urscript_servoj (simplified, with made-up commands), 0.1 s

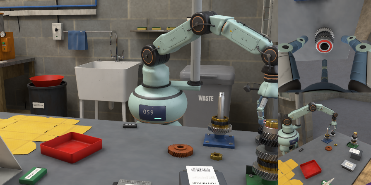R joints -54 54 59 -7 64 -88, 369 535 108, 0 -1 -100, -82 57 0, 99, tips 0 -58 147, 50 29 146, -50 29 147. Torso joints 287. Base. Camera 1669 333 487, -95 -24 -22, -24 97 -1
servoj([-0.9511, 0.9391, 1.0236, -0.1164, 1.1142, -1.5368])
rq_move(77)
set_thumb([0.000, -0.058, 0.147])
set_index([0.050, 0.029, 0.146])
set_middle([-0.050, 0.029, 0.147])
set_torso([0.287])
set_base([0.000, 0.000, 0.0000])

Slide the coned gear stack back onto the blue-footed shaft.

servoj([-0.9443, 0.9998, 1.0401, -0.1212, 1.0345, -1.5335])
rq_move(76)
set_base([0.000, 0.000, -0.0003])
